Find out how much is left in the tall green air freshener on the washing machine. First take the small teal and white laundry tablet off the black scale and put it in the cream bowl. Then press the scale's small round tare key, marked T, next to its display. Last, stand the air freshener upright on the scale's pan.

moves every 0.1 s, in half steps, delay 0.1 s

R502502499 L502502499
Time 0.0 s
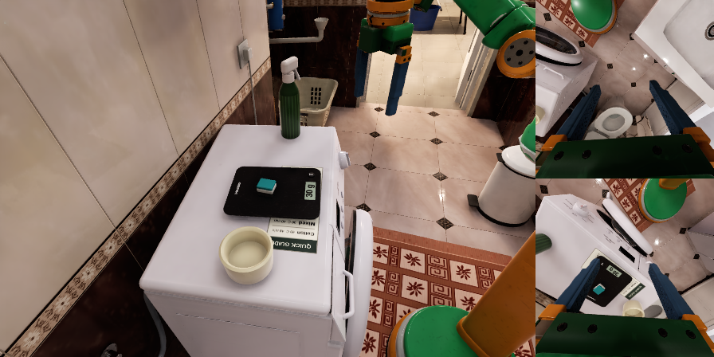C542 R545574381499600500543500410080e583525414 L586556242500600499543500410080e634514248

R501502502
R498506507501496502500
R492514513499492504500
R486522521499486504500e504518511
R480530528500478506500e506520513
R476538531501472508500
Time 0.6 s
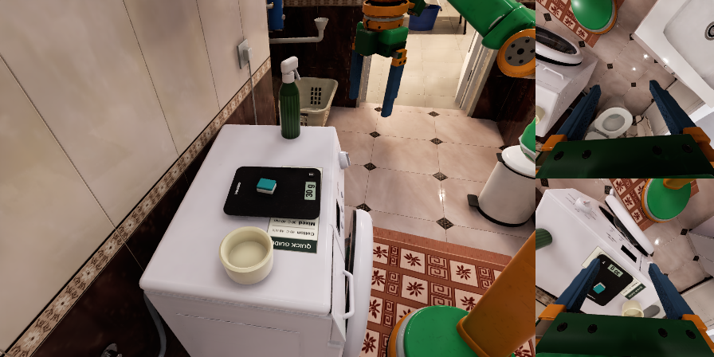C542 R543576384497600499548501412080e583528415 L586556242500600500543500409080e634514248

R473548532503464510500
R469556529505454509500e494548514
R465562522509444510500e487554511
R462566512514436510500e480552504
R458566501518428511500e477548499
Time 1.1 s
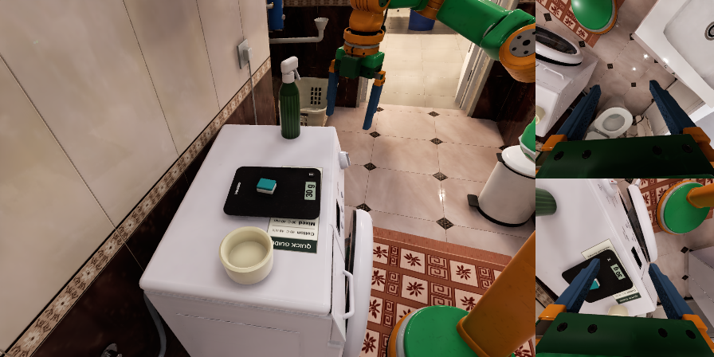C542 R534590392490600500578507437080e582540419 L586555242500600500543500409080e634514248

R454560488521420514500e468544492
R449552479526412515500
R444540470532408515500e462534479 L503502501e500500500
R442528464537408517500e458524476
R439514461540408521500e460510473
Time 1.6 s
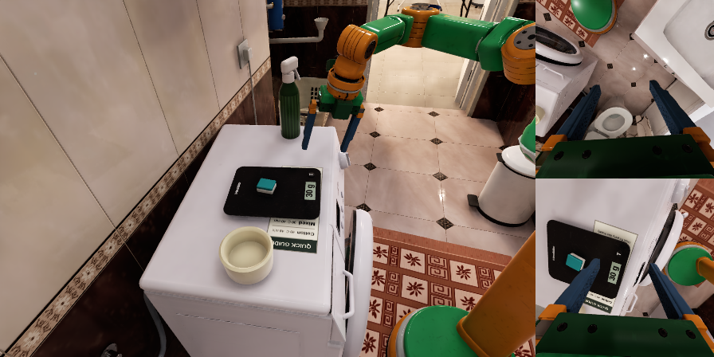C542 R519606387475596511595522521080e570553414 L586555242500600499543500409080e634514248

R443502462542416518500e466502473 L502502499e502498499
R446490463542422518500e468496473 Le499502503
R452484469540434519500e474492479
R458482474537444517500e479492480
R468482479532456513500e484488484 Le501498502
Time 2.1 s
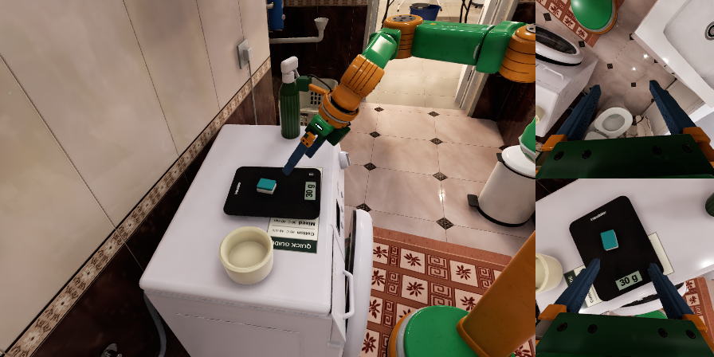C542 R504604377450584520553511584080e562552407 L586555242500600499543500410080e634514248

R479484486522470510500e490490489
R487490492513482506500
hold
hold
hold
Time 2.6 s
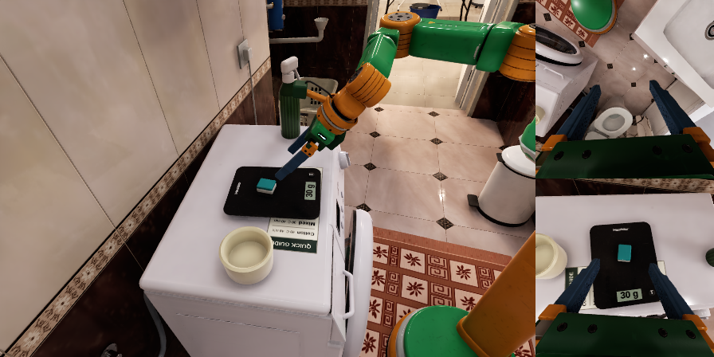C542 R500601374441578522534500594080e560551405 L586555242500600499543500409080e634514248

hold
hold
R504502501
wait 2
R491512505500500500476
R476524510
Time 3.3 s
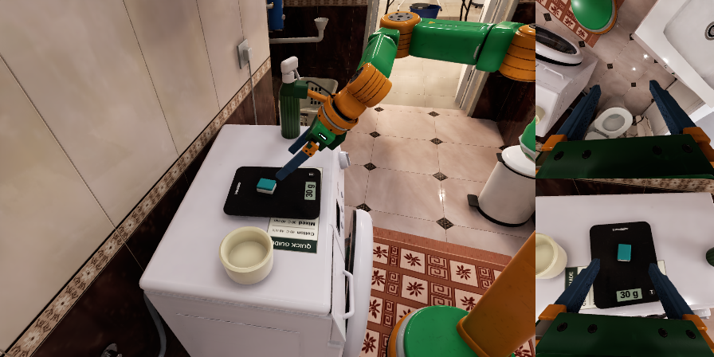C542 R500602375441578522534500594080e560551405 L586556242500600499543500410080e634514248

R459538515
R445550520
R450558520
R465558516
R480548509
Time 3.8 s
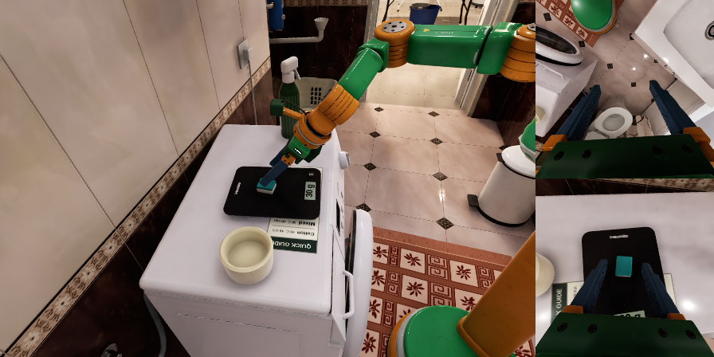C542 R488614379442578522535499594056e557555400 L586556242500600499543500409080e634514248

R492536502
R498522501
hold
hold
R503500501500500500460
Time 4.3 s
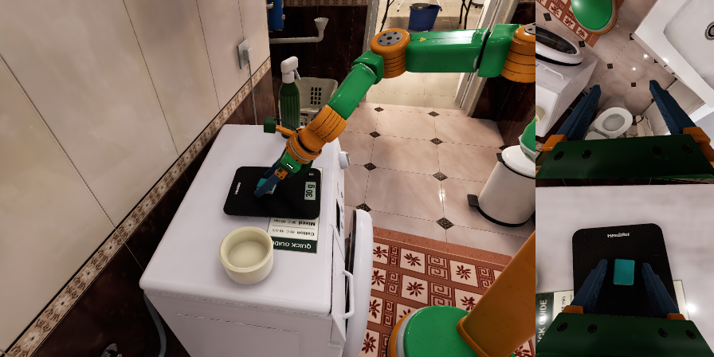C542 R485621380441578522534500594056e556557399 L586556242500600499543500410080e634514248

R503500501500500500460
R502500499500500500460
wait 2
R503500501499500503460
R503502501499500503468
R502502499500500500500
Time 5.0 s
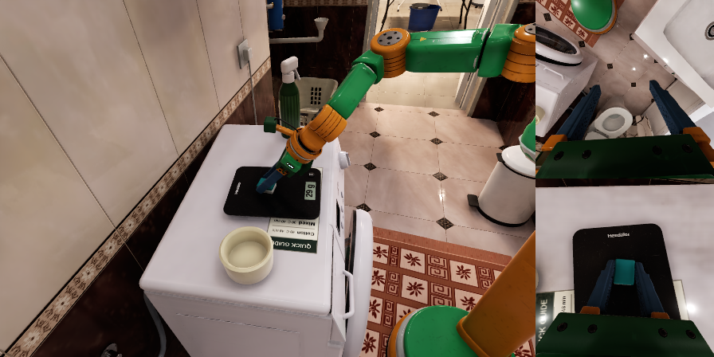C542 R486621380441578521534500594031e557557400 L586556242500600499543500409080e634514248

hold
hold
hold
R503486501
R502468499
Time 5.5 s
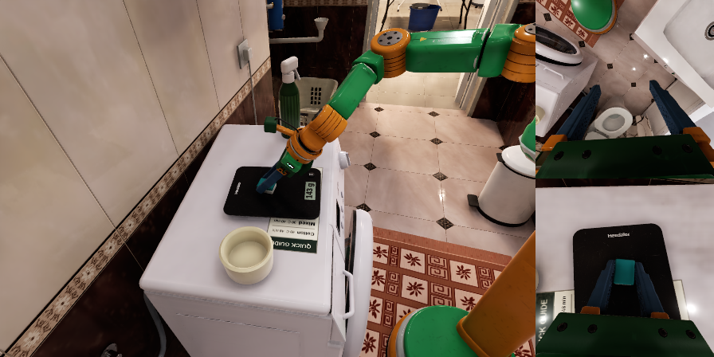C542 R485621380441578522534500594031e556557399 L586556242500600500543500409080e634514248

R499448490500496500500
R496438474500492500500
R493448446500484500500
R491468419501476502500e479484469
R488486405501472502500
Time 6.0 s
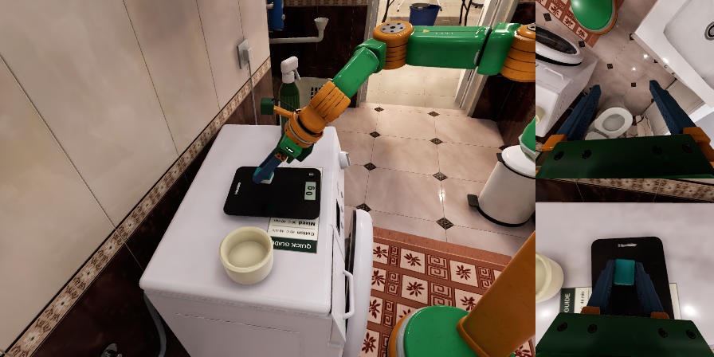C542 R484607371440578516526500597031e554552397 L586555242500600499543500410080e634513248

R487496401500472500500
R489502401498472501500
R489502401498470501500
R489500407498470501500
R491500415498474501500
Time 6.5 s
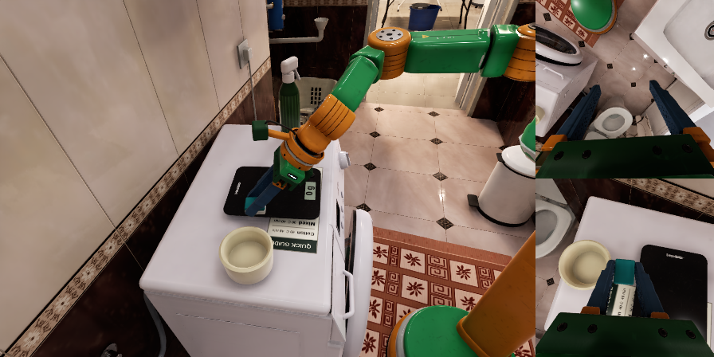C542 R481606347438578502502499600031e550552385 L586556242500600499543499410080e634513248

R494500435496480501500
R497500457499486503500
R500502479
hold
hold
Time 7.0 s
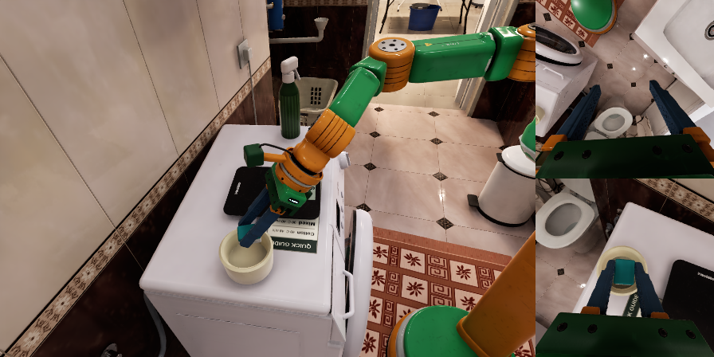C542 R479606331438578492486499599031e548553375 L586556242500600499543500410080e634513248

hold
hold
R496516499
R491532499
R489544497498500501500
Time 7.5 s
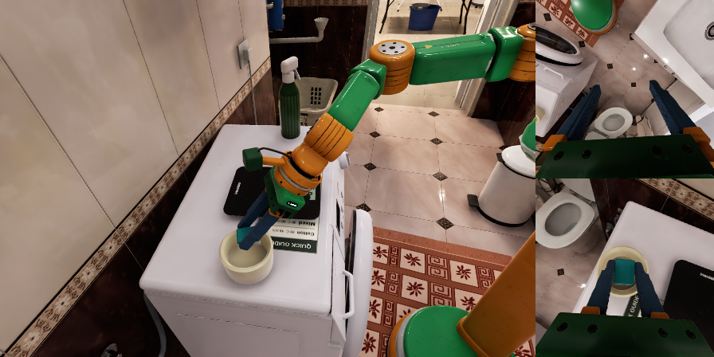C542 R477609331438578492486499599031e548555374 L586556242500600499543500410080e634513248

R491552497
R495546497
R498536501500500500510
R501520502500500500507
hold
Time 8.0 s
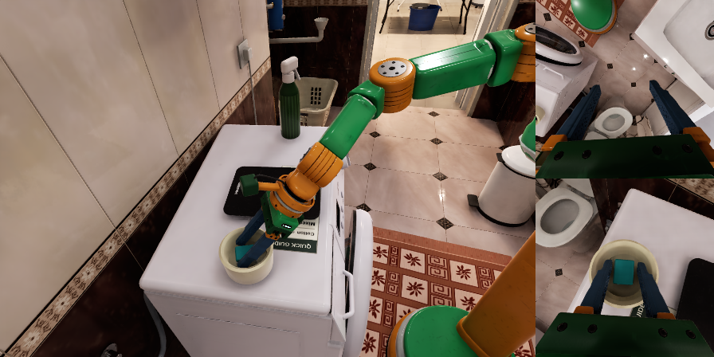C542 R475620330438578492486500599040e548560370 L586556242500600499543500410080e634513248

hold
hold
hold
R507486502
R511466503
R518442505
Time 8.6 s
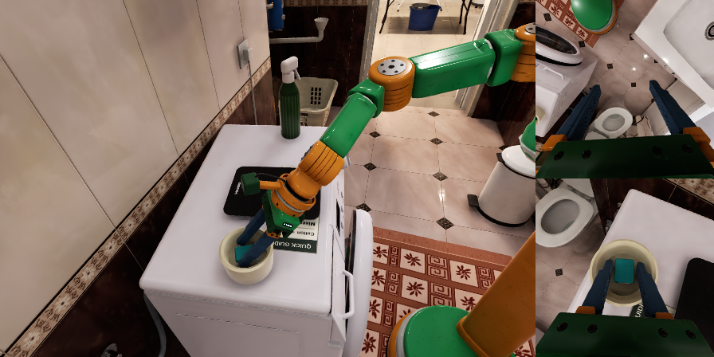C542 R476617331438578491486500599038e548560371 L586556242500600500543500410080e634513248

R526430510500504500500e497454530
R534442527500518500500e502462531
R536466541502530499500
R534484546502534499500
R532496546500536500500
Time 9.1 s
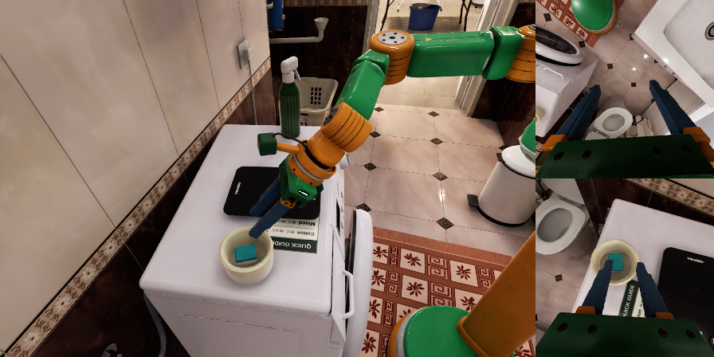C542 R485603338436577503504500600038e548551380 L586556242500600500543500409080e634514248

R532502548500536500500
R532504548502536499462
R532506548501538497500
R534508548501538497500
R534510548502536499500
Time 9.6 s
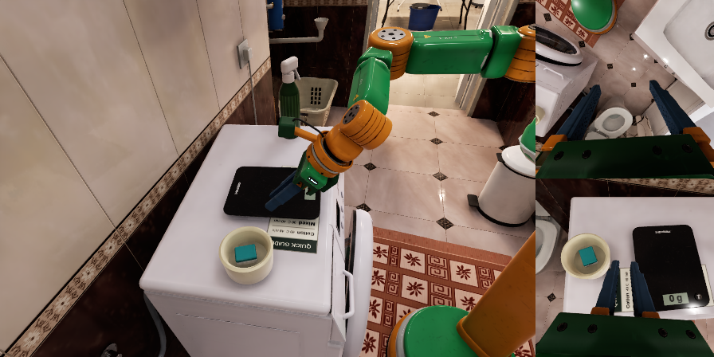C542 R492603349440577521534501594007e549551383 L586556242500600500543500409080e634514248

R534512548502536499500
R534514546502538499500
R536516545502538499500
R536518547502538499500
R536518547502536499500
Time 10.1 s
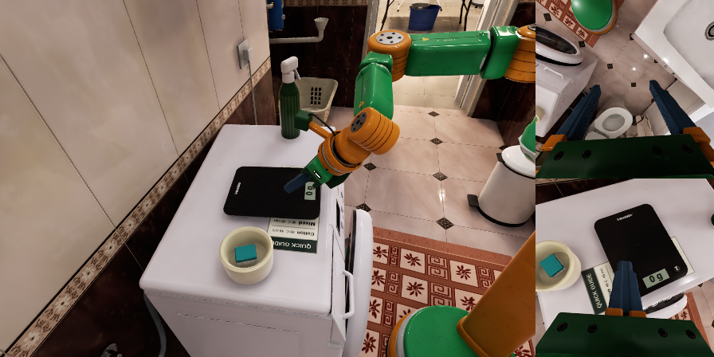C542 R502607363452577542566501575000e550553385 L586556242500600500543500410080e634514248

R538516545502536499500
R538516545502538499500
R538518545501538497500
R538516545500536500500e503502510
R534516541500534500500
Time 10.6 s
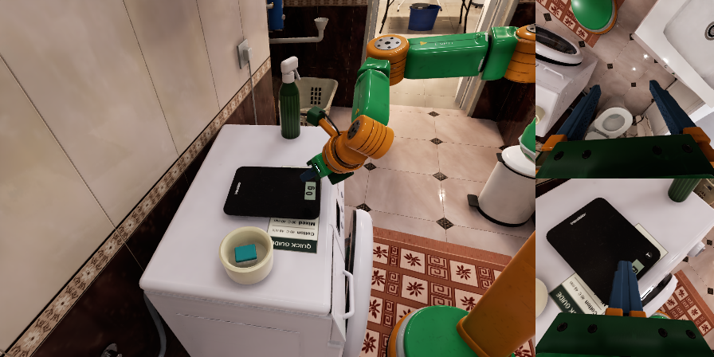C542 R511611374467577555586500552000e550555387 L586556242500600500543500409080e634514248

R533514538502532499500
R526512529502524499500
R517508520500516500500
R509504510
R505502503
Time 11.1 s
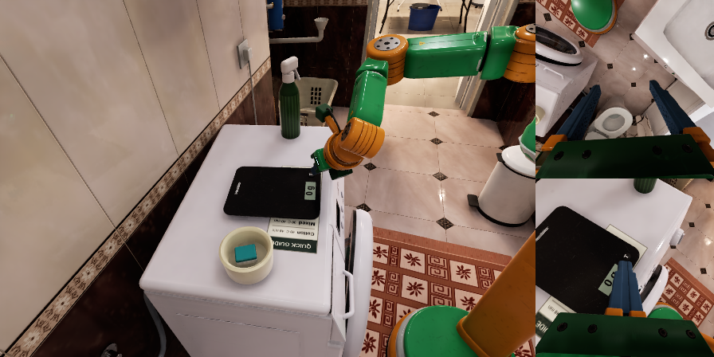C542 R518614381479577561595500532000e551557390 L586556242500600500543500410080e634514248

hold
R503502501500502500500
hold
R502500499
R501502502
R497508516
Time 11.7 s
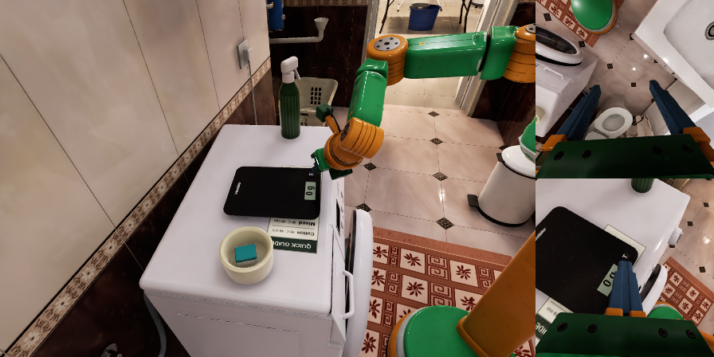C542 R518614382480577561595500531000e551557389 L586556242500600499543500410080e634514248

R493514532
R490526539
R491536539e507502515
R495536525
R500526506
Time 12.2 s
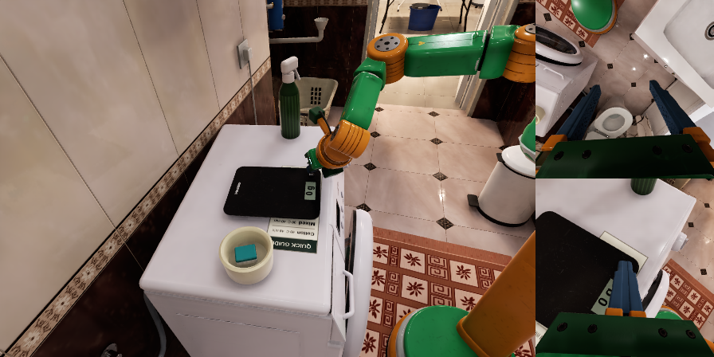C542 R515621390480576561595500531000e553558393 L586555242500600500543500410080e634514248

R502514499
hold
hold
hold
R503494497
R503476497499500498540
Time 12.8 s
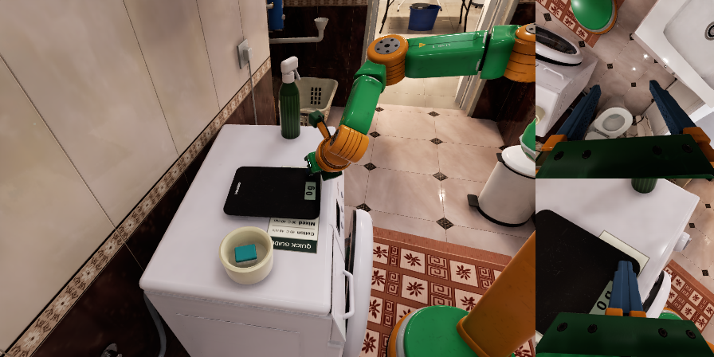C542 R515622390480576562595501531000e553558393 L586556242500600500543500409080e634514248

R500452513504500501540
R498438534512502505540
R495442563521506506540
R488454586526506508537
R486458593528506508500
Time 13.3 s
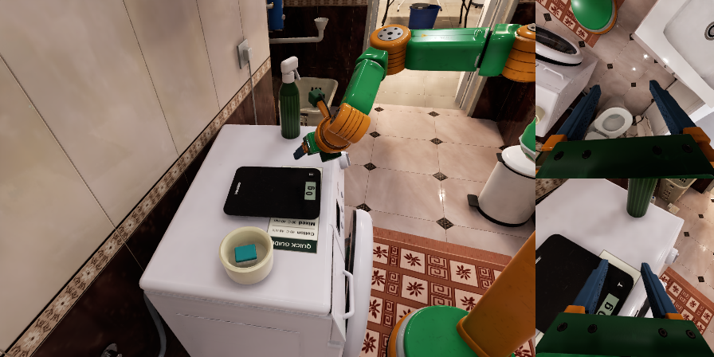C542 R514608400479569570596500529074e556554399 L586556242500600500543500410080e634514248

R487458595530508509500
R487458590530508509500
R489462583528506508500
R493470563521504506500
R497480543516502503500
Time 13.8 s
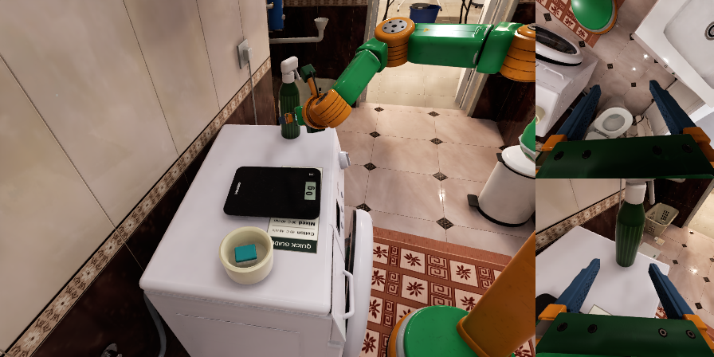C542 R510598421480550584597500523080e559553403 L586556242500600500543500409080e634514248

R498490520
R502498506
hold
hold
R499508515
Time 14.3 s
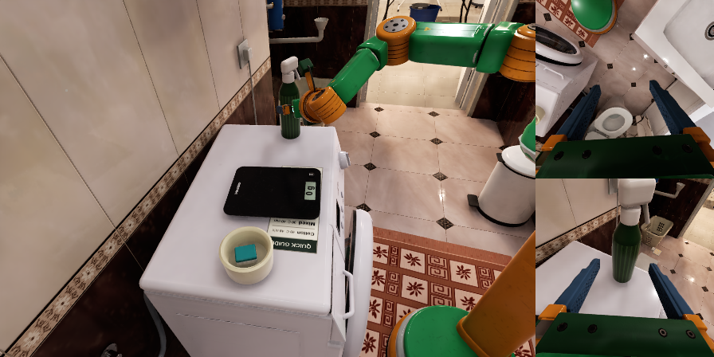C542 R510596427480544588598500522080e560553404 L586556242500600500543500410080e634514248

R495516531
R491526551
R490532566
R490532566
R489530556
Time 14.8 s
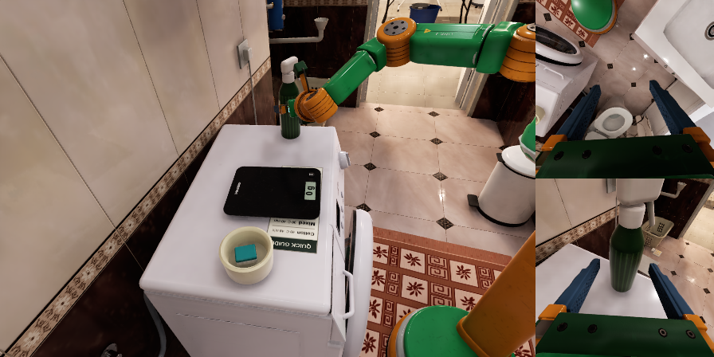C542 R507601440481544588598499522080e562555406 L586555242500600500543500409080e634514248

R491524545
R494518533499498503500
R498510520
R500504506
hold
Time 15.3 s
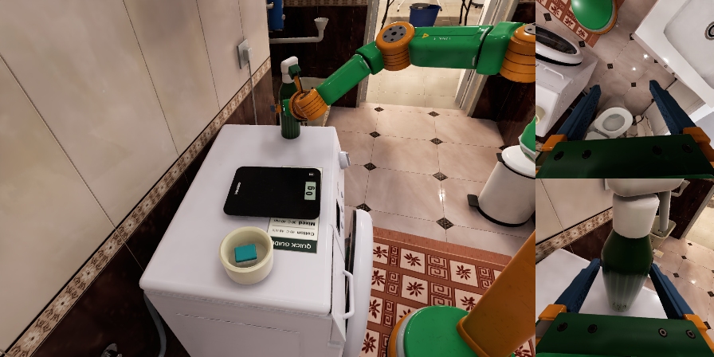C542 R505606449480544588598500522080e562557406 L586555242500600500543500410080e634514248

R502502499500500500460
R502502499500500500460
R502500499500500500460
R502500499500500500490
R502500499500500500490
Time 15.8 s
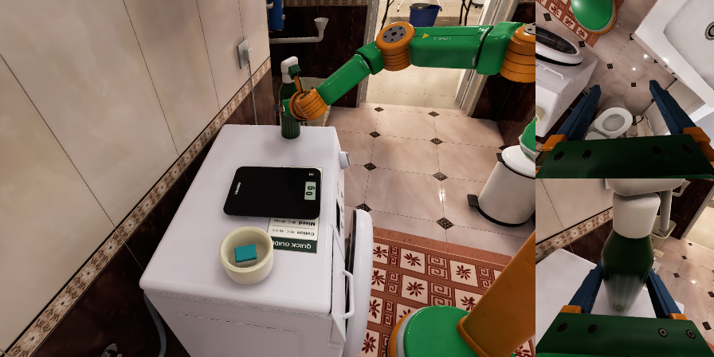C542 R505606449480544588598500522059e562557406 L586555242500600499543500409080e634514248

R502492499500500500490
R502482499
R502468499
R504460499
R504464501
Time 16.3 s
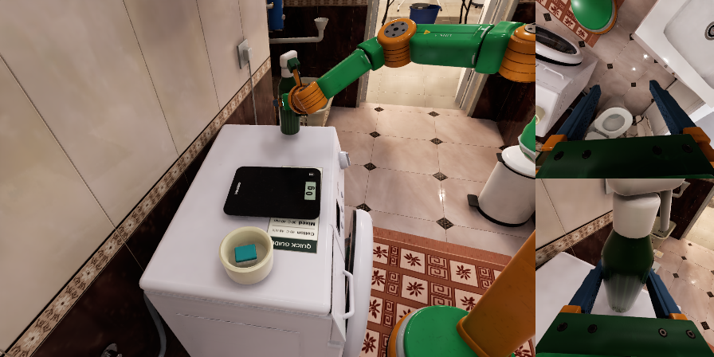C542 R505600449480545587597500522059e563555408 L586556242500600499543499410080e634514248

R503474501
R502488499
hold
hold
R499498484501496502500
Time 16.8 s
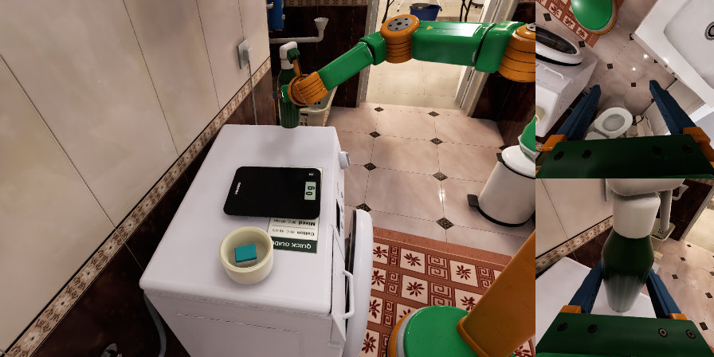C542 R505597449480544588598500522059e564554409 L586555242500600499543500409080e634514248

R493498466501492502500
R485500446500486500500
R479500429500482500500e485494486
R477500421500480500500e482492483
R475500418500480500500
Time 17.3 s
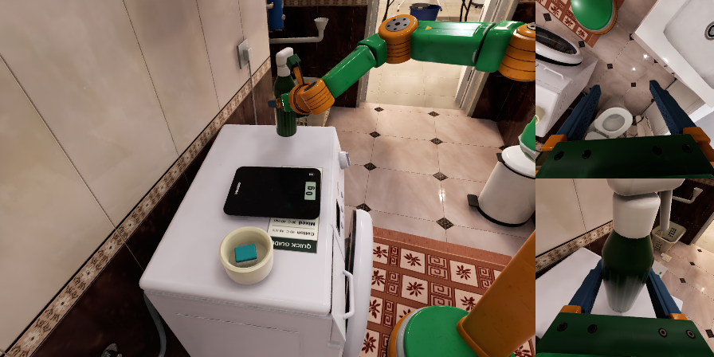C542 R501597436470543585594500534059e562553407 L586555242500600499543499410080e634513248

R475500416499480498500
R475500418497478499500
R475502416498478501500
R475500416500478500500
R474500414500478500500
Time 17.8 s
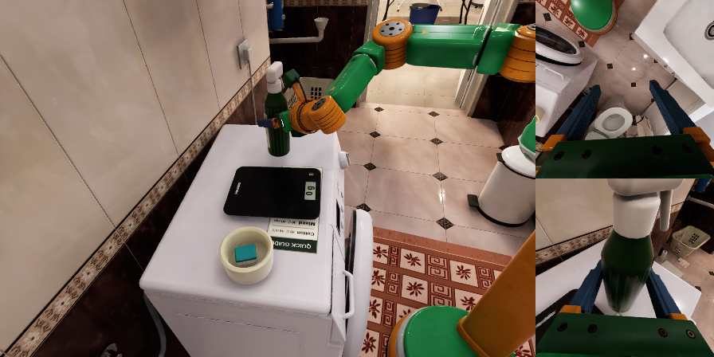C542 R492597411452544576585499553059e555553398 L586555242500600499543499410080e634514248

R475500416498478501500
R475500416498478501500
R477502415500478500500
R480510425500480500500
R482516439498484501500
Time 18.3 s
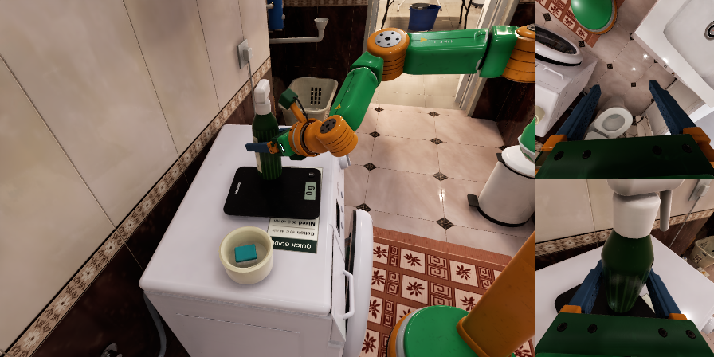C542 R486597390440544567574499567059e551554389 L586556242500600499543499410080e634514248

R491522465498490501500
R498524486
R501516497
hold
hold
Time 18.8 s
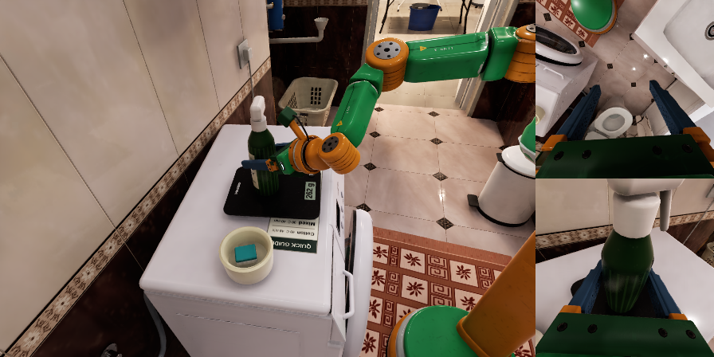C542 R484602383436544563570500572059e550557384 L586555242500600499543500409080e634514248

hold
R503504501500500500521
hold
hold
hold
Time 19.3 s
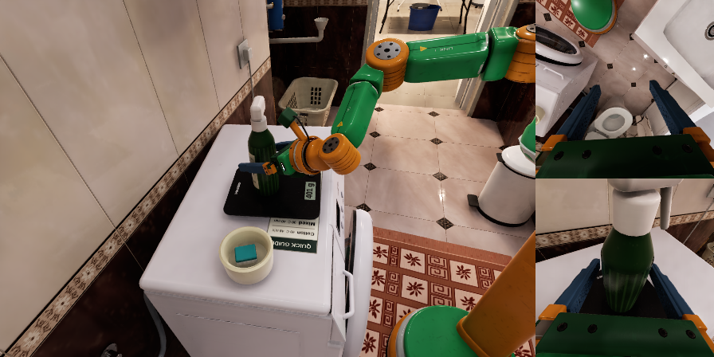C542 R484602383436544563570500572080e550557384 L586556242500600500543500410080e634514248

R504500499
R511494490e499490498
R525486479e499486496
R542474461497500497500e495482491
R555468449493500492500
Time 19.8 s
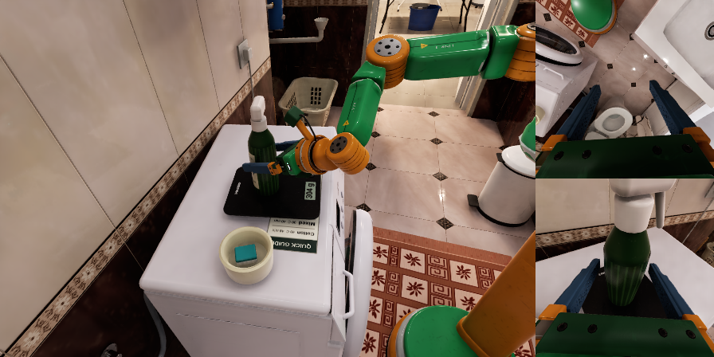C542 R487600380436544562570500572080e549555384 L586555242500600499543500410080e634513248

R559468447487502485500
R557474450481502479500
R548480455477500476500
R542484461477502476500e501468496
R533488471483502480500e501470496
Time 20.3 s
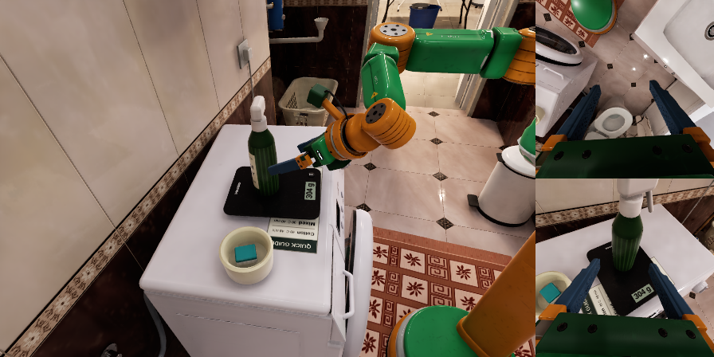C542 R503592365446566552569500572080e549547382 L586556242500600499543500409080e634514248

R522492482489500487500e501478496
R512498492
hold
hold
hold
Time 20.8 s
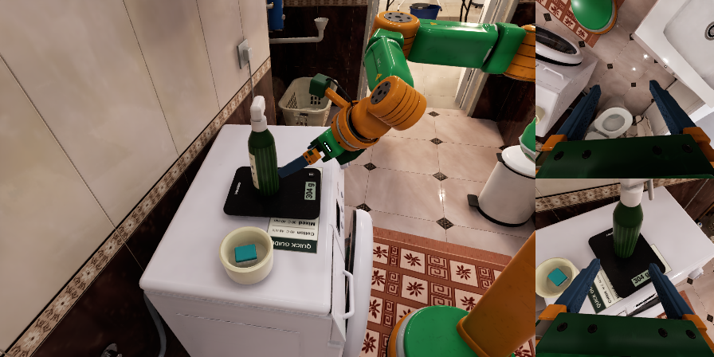C542 R505591362450572549569500572080e549544382 L586556242500600500543500410080e634514248

hold
hold
hold
hold
hold
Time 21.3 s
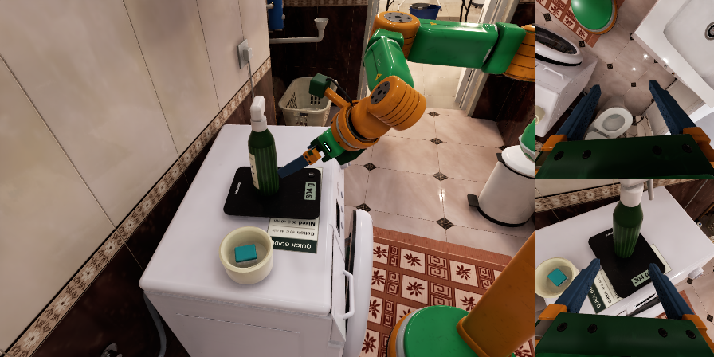C542 R505591362450572549569500572080e549544382 L586556242500600500543500410080e634514248

done
